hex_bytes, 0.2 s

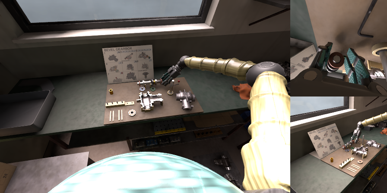R 162 679 768, -62 78 -10, 15 -1 -99, 46. Base. Head -2 49. Camera 734, 0 75 66, 100 0 0

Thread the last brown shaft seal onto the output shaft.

7807FB876800800800AF4800800800800800
